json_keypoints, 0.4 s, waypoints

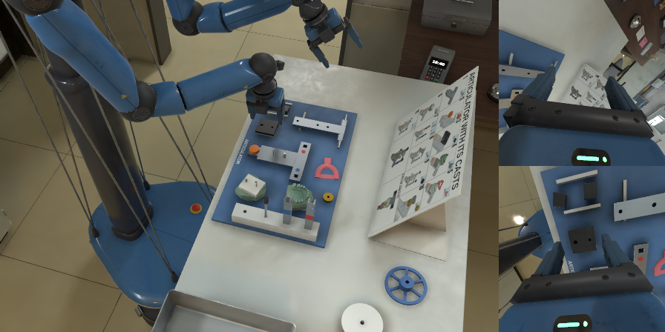R 388 142 66, -2 20 -98, 100 10 0, 72. L 540 322 204, 56 13 -82, 72 42 56, 94. Base. Camera 769 -831 1157, -26 56 -78, 92 39 -2
{"right": {"points": [390.2, 117.1, 183.5, 342.5, 137.2, 65.9, 434.0, 146.0, 66.2]}, "left": {"points": [472.8, 306.0, 302.0, 580.5, 346.0, 235.4, 498.9, 298.0, 172.0]}, "base": [0.0, 0.0, 0.000]}

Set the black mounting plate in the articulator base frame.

{"right": {"points": [391.9, 118.2, 148.2, 343.0, 137.9, 31.0, 434.4, 147.5, 30.5]}, "left": {"points": [473.0, 306.4, 301.8, 580.7, 346.3, 235.1, 499.0, 298.3, 171.8]}}
